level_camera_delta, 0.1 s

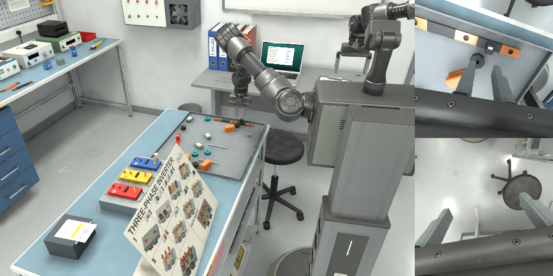R 625 581 1395, 0 100 0, -98 0 21, 110. L 147 856 1497, 0 100 0, 96 0 -29, 27. Base. Camera 928, -2 55 83, 100 3 0

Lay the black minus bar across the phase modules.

R500500500500500500500 L511504521501508500500 B500500500
